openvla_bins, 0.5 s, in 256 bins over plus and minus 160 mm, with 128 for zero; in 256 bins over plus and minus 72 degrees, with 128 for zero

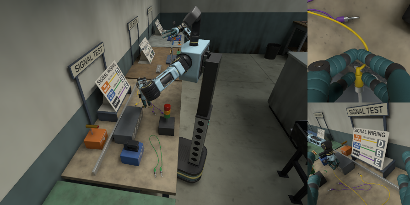R 137 -652 1621, -73 54 -43, -62 -26 74, 112, tips 19 -66 131, 19 66 131, -19 66 131, -19 -66 131. L -57 20 1387, 13 77 62, 33 55 -76, 0, tips 19 3 131, 19 -7 132, -19 -12 131, -19 11 131. Base. Camera 973, -3 -81 -59

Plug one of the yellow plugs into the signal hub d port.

128 128 128 128 128 128 255 128 128 128 128 128 128 128 128 128 128 128 128 144 175 88 129 156 149 0 128 128 128 128 128 128 128 128 128 128 128 128 128 128 128
